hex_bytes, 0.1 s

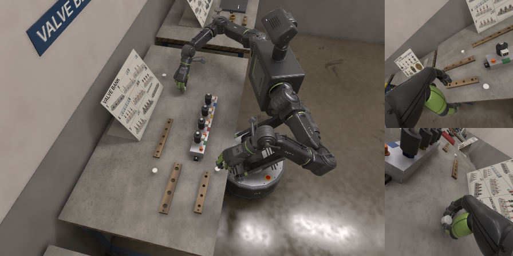R -61 1190 1218, -2 100 -4, -41 -4 -91, 15, tips 15 31 124, 24 61 125, 6 61 125, -10 41 57, -21 41 51. L 150 995 571, 0 100 -1, 99 0 12, 55, tips 15 -12 125, 23 -81 126, 7 -82 125, -10 -40 66, -21 -40 59. Base. Camera 1212, 0 80 61, 100 1 0

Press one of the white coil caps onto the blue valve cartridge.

88A83A7598037FF8A2FF08008008008008008008008008008008008008008008008008008008008008006DB800800800800800800800800800800800800800800800800800800
